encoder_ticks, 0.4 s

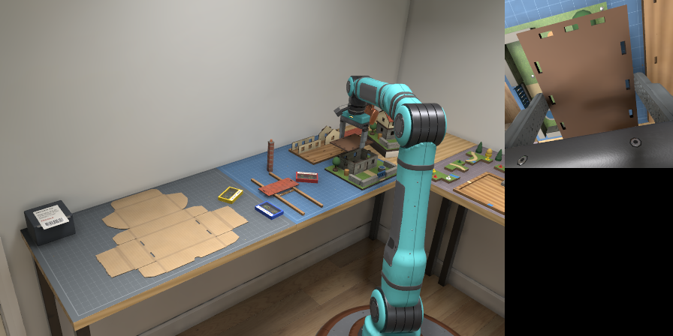R joints 32 4 98 1 78 58, 601 -338 130, 0 1 -100, 100 0 0, 99. Base. Camera -553 1078 942, 69 -55 -47, -61 -79 3
2414,2096,3165,2054,2930,2706,99,0,0,2048

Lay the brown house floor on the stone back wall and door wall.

2450,2108,3208,2048,2874,2671,91,0,0,2048
